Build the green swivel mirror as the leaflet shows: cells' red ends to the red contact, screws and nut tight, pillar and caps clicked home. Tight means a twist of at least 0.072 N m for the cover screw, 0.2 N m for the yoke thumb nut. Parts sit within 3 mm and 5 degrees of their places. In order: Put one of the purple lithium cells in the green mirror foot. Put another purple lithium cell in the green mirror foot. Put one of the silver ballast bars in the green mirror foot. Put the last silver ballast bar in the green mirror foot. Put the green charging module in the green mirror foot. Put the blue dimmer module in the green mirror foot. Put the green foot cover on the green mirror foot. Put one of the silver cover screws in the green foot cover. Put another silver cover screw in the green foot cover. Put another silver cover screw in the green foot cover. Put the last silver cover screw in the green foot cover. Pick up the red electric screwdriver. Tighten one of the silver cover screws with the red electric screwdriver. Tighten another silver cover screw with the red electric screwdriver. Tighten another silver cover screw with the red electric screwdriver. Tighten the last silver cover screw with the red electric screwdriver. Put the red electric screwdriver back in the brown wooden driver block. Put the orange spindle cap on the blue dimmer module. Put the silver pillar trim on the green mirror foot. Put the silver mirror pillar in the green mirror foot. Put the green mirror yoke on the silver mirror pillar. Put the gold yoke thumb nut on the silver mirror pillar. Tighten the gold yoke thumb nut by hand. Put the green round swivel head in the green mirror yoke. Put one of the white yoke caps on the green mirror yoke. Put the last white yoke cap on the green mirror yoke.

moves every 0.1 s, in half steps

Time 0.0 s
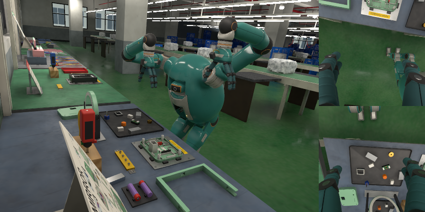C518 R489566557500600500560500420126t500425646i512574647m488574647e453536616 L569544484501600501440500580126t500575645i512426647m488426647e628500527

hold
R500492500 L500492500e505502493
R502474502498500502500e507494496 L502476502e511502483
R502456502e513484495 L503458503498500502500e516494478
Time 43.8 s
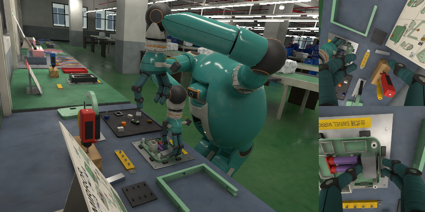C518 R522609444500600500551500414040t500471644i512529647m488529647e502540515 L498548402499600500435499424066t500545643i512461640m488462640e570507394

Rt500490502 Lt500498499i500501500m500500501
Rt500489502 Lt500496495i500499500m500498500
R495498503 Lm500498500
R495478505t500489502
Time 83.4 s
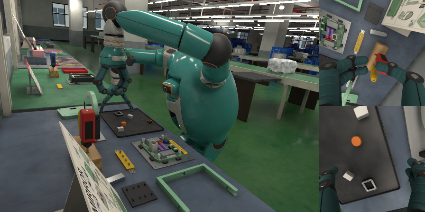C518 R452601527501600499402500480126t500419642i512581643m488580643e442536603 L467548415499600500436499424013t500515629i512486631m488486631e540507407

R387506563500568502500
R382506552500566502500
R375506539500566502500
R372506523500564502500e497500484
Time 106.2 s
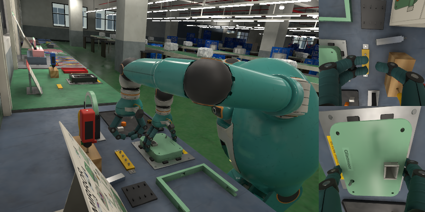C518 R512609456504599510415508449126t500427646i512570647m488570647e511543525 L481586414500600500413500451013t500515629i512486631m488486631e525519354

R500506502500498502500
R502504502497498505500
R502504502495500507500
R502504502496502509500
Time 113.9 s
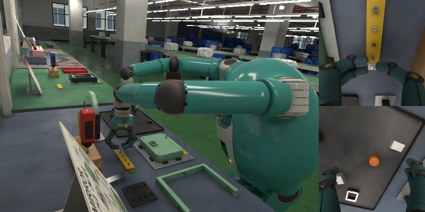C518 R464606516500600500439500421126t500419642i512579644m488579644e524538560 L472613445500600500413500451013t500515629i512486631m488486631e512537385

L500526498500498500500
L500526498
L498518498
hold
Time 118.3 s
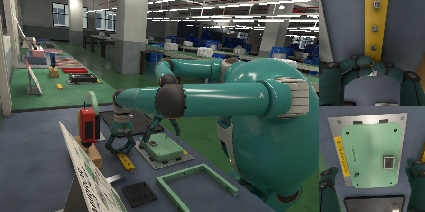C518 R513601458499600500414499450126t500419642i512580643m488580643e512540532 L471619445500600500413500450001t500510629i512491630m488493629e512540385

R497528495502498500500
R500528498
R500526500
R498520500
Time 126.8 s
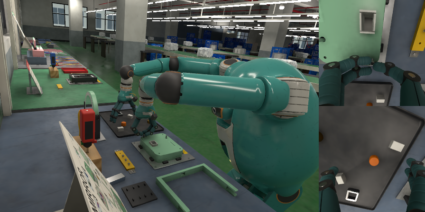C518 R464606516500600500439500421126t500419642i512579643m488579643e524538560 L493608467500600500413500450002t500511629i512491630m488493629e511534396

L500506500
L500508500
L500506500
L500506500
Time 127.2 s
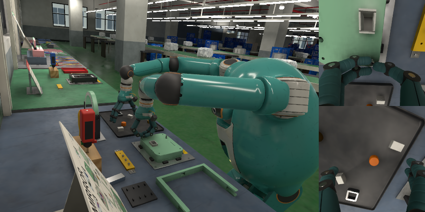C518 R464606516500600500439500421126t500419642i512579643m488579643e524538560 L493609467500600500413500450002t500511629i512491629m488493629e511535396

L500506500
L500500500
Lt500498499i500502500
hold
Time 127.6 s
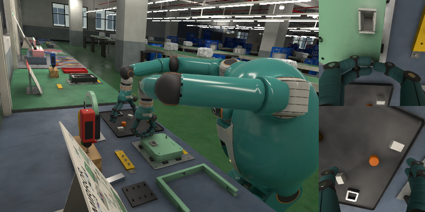C518 R464606516500600500439500421126t500419642i512579643m488579643e524538560 L493609467500600500413500450001t500511629i512491630m488493629e511535397

hold
hold
hold
hold
L500498500
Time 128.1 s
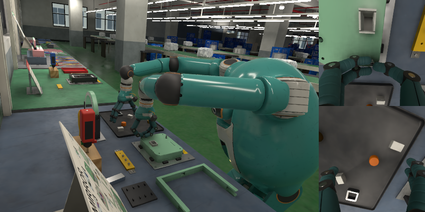C518 R464606516500600500439500421126t500419642i512579643m488579643e524538560 L493609467500600500413500450001t500510629i512491630m488493629e511535397

hold
L500498500
L502498500
hold
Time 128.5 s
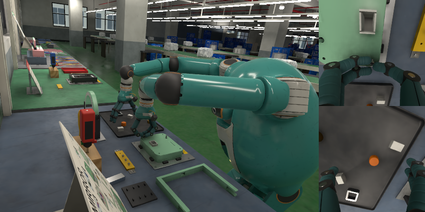C518 R464606516500600500439500421126t500419642i512579643m488579643e524538560 L493609467500600500413500450001t500510629i512491630m488493629e511534396

hold
hold
L500502500
L500504500
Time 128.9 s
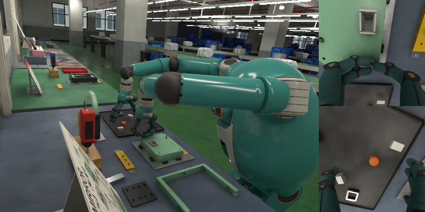C518 R464606516500600500439500421126t500419642i512579643m488579643e524538560 L493609467500600500413500450001t500510629i512491630m488493629e511534396

L500504500
L500504500
hold
L500500500
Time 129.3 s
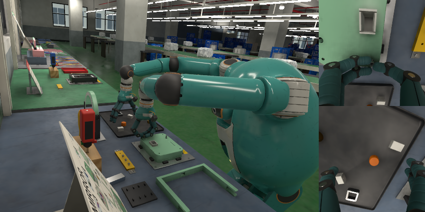C518 R464606516500600500439500421126t500419642i512579643m488579643e524538560 L493609467500600500413500450001t500510629i512491630m488493629e511535396

hold
hold
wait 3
L500498500
hold
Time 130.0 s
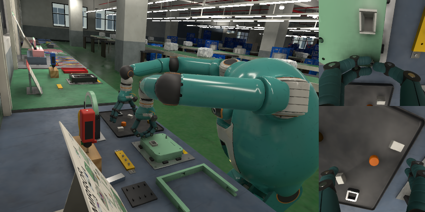C518 R464606516500600500439500421126t500419642i512579643m488579643e524538560 L493609467500600500413500450001t500510629i512491630m488493629e511535396

hold
L500498502
hold
hold
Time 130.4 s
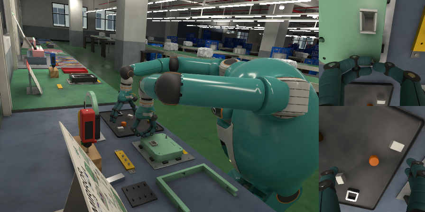C518 R464606516500600500439500421126t500419642i512579643m488579643e524538560 L493609467500600500413500450001t500510629i512491630m488493629e511534397

hold
L500502500
hold
L500504500
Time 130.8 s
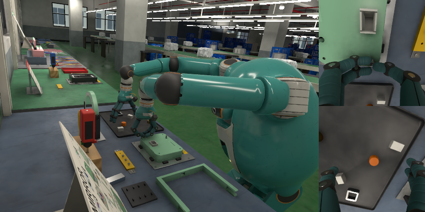C518 R464606516500600500439500421126t500419642i512579643m488579643e524538560 L493609467500600500413500450001t500510629i512491630m488493629e511535397

L500504500
L500504500
L500500500
hold
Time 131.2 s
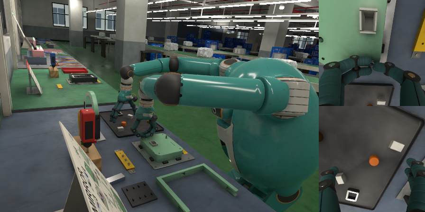C518 R464606516500600500439500421126t500419642i512579643m488579643e524538560 L493609467500600500413500450001t500510629i512491630m488493629e511535397

hold
hold
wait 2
L500498500
hold
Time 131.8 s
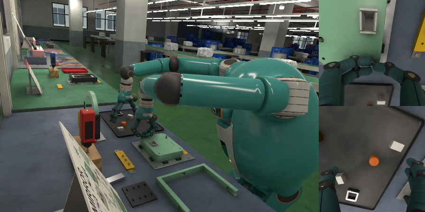C518 R464606516500600500439500421126t500419642i512579643m488579643e524538560 L493609467500600500413500450001t500510629i512491630m488493629e511535397

L498498500
L496498501
hold
hold
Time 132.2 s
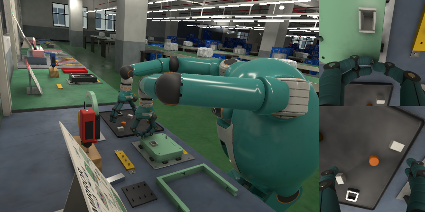C518 R464606516500600500439500421126t500419642i512579643m488579643e524538560 L493609467500600500413500450001t500510629i512491630m488493629e511535397

hold
hold
L500502500
L500504500
L500504500
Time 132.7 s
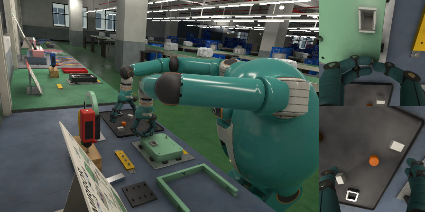C518 R464606516500600500439500421126t500419642i512579643m488579643e524538560 L493609467500600500413500450001t500510629i512491630m488493629e511535397

L500504500
L500502500
hold
hold
Rt500510503i500493503m500493503 Lt500499500i500501499
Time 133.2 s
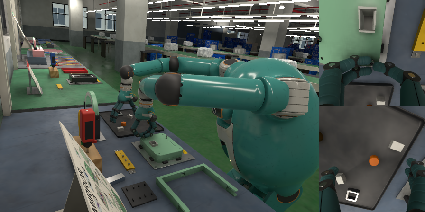C518 R464606516500600500439500421126t500419642i512579643m488579643e524538560 L493610467500600500413500450001t500510629i512491630m488493629e511535397

Rt500513503i500489503m500489503 Lt500500499i500501500
Rt500511503 Lt500502500i500498500m500498500
Rt500504501i500492501m500492501 Lt500503500i500497500m500497500
Ri500494500m500494500 Lt500504500i500496500m500495500
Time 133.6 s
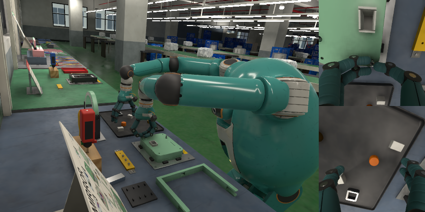C518 R464606516500600500439500421120t500431645i512568646m488568646e524538560 L493610467500600500413500450005t500512629i512489630m488492629e511535397

Rt500501500i500495500m500495500 Lm500495500
Rt500502500 Lt500502500m500496501
Rt500503500 Li500499500m500497501
Rt500501501i500498501m500498501 Li500499500
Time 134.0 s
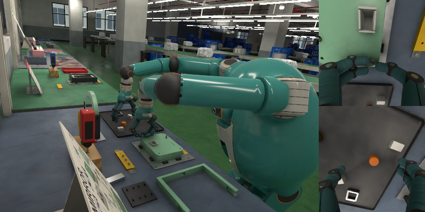C518 R464606516500600500439500421112t500434646i512563646m488563646e524538560 L493610467500600500413500450012t500515629i512486630m488487630e511535397

Rt500505501i500495501m500495501
Rt500502500i500501500m500501500
Ri500502500m500502500
L500490500
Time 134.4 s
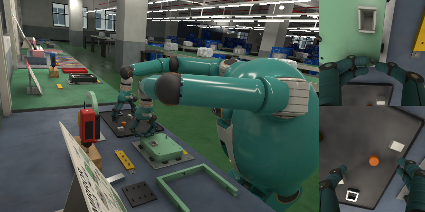C518 R464606516500600500439500421110t500436646i512563647m488563647e524538560 L493610467500600500413500450012t500515629i512486631m488486630e511535397

L500470500
L490464482
L468474447
L453492422
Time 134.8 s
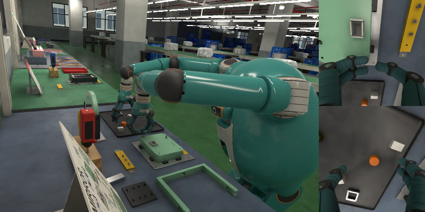C518 R464606516500600500439500421111t500436646i512564647m488564647e524538560 L488603460500600500413499450012t500515629i512486631m488486630e511531392

L444506410
L444520410
L450532417500502500500
L462538437
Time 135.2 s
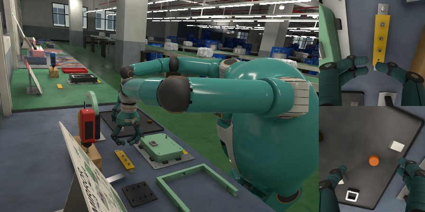C518 R464606516500600500439500421111t500436646i512564647m488564647e524538560 L477609441500600500413500451012t500515629i512486631m488486630e513534379

L478542466
L493534487
hold
L500502500
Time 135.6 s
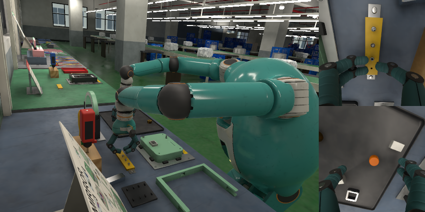C518 R464606516500600500439500421111t500436646i512564647m488564647e524538560 L475614438500600500413500451012t500515629i512486631m488486630e514537377

hold
hold
L500512500500498500500
L500522500
L500524500
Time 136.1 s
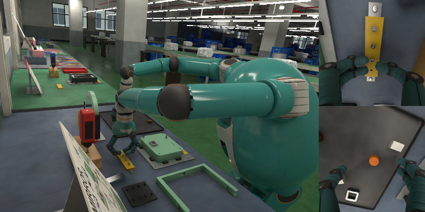C518 R464606516500600500439500421111t500436646i512564647m488564647e524538560 L475616438500600500413500450012t500515629i512486631m488486630e514539377

L498516500
L500510500
hold
hold
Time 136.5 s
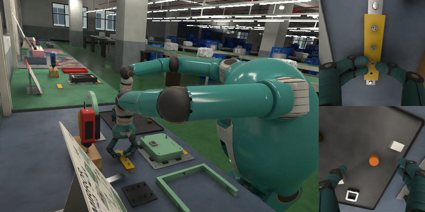C518 R464606516500600500439500421111t500436646i512564647m488564647e524538560 L475619438500600500413500450012t500515629i512486630m488486630e514540378

hold
Li500499501m500499501
Lt500495501i500504501m500504501
hold
Li500505500m500505500
Lt500496500i500505500m500505500
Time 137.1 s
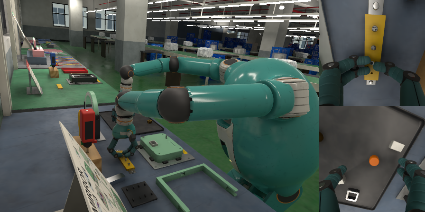C518 R464606516500600500439500421111t500436646i512564647m488564647e524538560 L475618438500600500413500450004t500511630i512490631m488490631e514540378

Lt500501500i500501500m500505500
Li500499500m500505500
Lt500499499i500502499m500500499
Lt500498498
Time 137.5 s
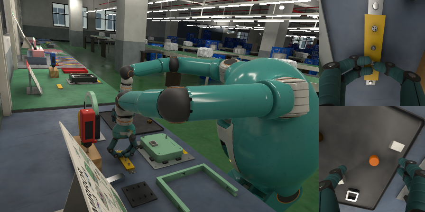C518 R464606516500600500439500421111t500436646i512564647m488564647e524538560 L475619438500600500413500450002t500511629i512490630m488494630e514540378

Lt500497498i500503499m500499499
Lt500497499
hold
Lt500498500
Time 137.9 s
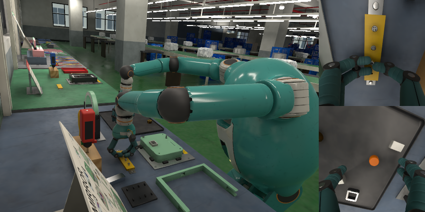C518 R464606516500600500439500421111t500436646i512564647m488564647e524538560 L475619438500600500413500450000t500510629i512491630m488493630e514540378

hold
Rt500508500i500492500m500493500 L500490500
Rt500512500i500489500m500489500 L500472500
Ri500489500m500489500 L508450510
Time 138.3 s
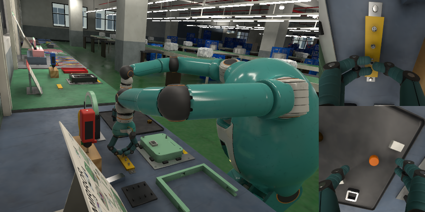C518 R464606516500600500439500421094t500444646i512556647m488556647e524538560 L475615438500600500413500450001t500510629i512491631m488494629e514538377

Rt500507500i500490500m500490500 L524436526
Rt500504500i500496500m500496500 L543440548
Rt500504500i500496500m500496500 L564460570
Rt500497500 L577474586
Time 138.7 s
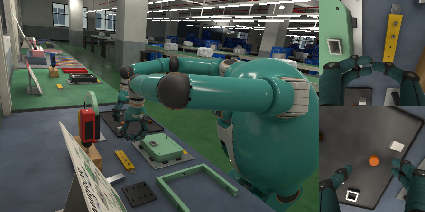C518 R464606516500600500439500421082t500450646i512549647m488549647e524538560 L487604451500600500413500450001t500510629i512491631m488494629e513532380

Rt500498500 L583480591e492482557
Rt500499500 L582480589
Rt500507500i500495500m500496500 L582482587
Rt500503500i500499500m500499500 L579490583
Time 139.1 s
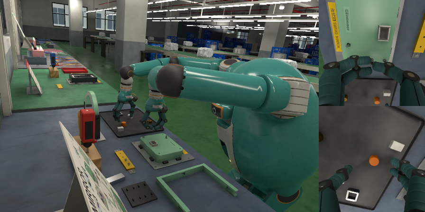C518 R464606516500600500439500421078t500451646i512546647m488547647e524538560 L505599470499600500413499450001t500510629i512491631m488494629e511529395

Rt500507500i500496500m500496500 L572506577
Rt500500499i500502500m500501500 L552524554
L526536527
Rt500498500 L508532509
